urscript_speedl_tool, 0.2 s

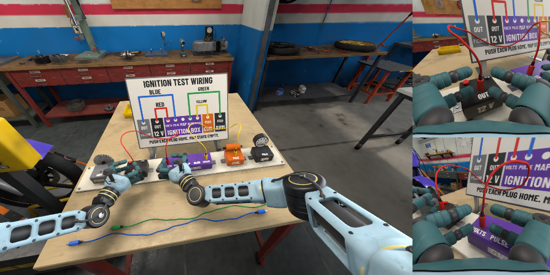R -161 499 442, -63 3 77, 77 1 63, 25, tips 19 -21 109, 19 20 109, -19 21 109, -19 -21 109. L -299 501 424, 19 3 98, 98 5 -19, 25, tips 19 21 109, 19 -20 109, -19 -20 109, -19 20 109. Base. Camera 594, 0 65 76, 100 0 0

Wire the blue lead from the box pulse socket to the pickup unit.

speedl(in_tool([0.059, -0.026, -0.076, 0.38, 0.02, -0.04]), a=5) # right
rq_move(199) # right
set_thumb([0.000, 0.000, 0.000]) # right
set_index([0.000, 0.000, 0.000]) # right
set_middle([0.000, 0.000, 0.000]) # right
set_ring([0.000, 0.000, 0.000]) # right
speedl(in_tool([0.038, 0.006, -0.066, -0.04, -0.03, 0.02]), a=5) # left
rq_move(199) # left
set_thumb([0.000, 0.000, 0.000]) # left
set_index([0.000, 0.000, 0.000]) # left
set_middle([0.000, 0.000, 0.000]) # left
set_ring([0.000, 0.000, 0.000]) # left
set_base([0.000, 0.000, 0.00])
